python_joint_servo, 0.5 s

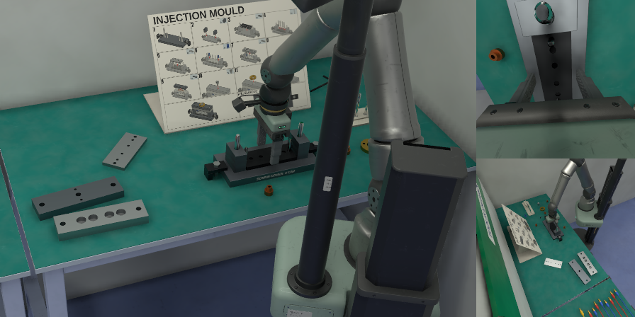R joints -28 25 13 122 -10 33 -70, 366 267 47, 0 1 -100, 88 48 0, 70. Torso joints 469. Base. Camera -1151 245 1173, 79 5 -61, 11 -99 7
arm.servo_j([-0.481, 0.433, 0.235, 2.136, -0.170, 0.584, -1.230])
arm.gripper.move(0.070)
torso.move(0.469)
base.move(0.000, 0.000, 0.000)

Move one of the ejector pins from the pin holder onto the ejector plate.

arm.servo_j([-0.388, 0.281, 0.184, 2.013, -0.059, 0.849, -1.094])
arm.gripper.move(0.021)
